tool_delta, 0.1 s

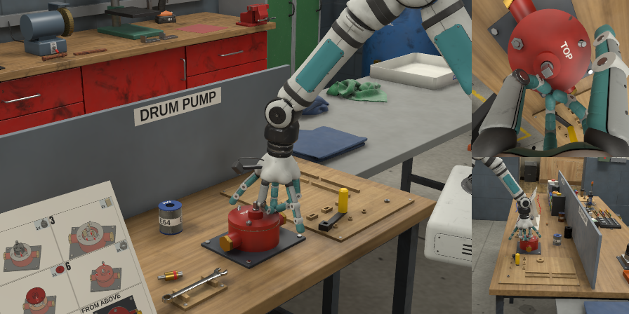R 85 695 1486, -8 100 3, 62 2 78, 8, tips 0 -12 133, 98 -32 141, 7 10 133, -7 10 134, -97 -32 142. Base. Camera 1613, 0 35 94, 100 1 0

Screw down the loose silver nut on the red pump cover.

R500500501501501498492t500500499i501500500m499499499r501499499l498500499 B500500500
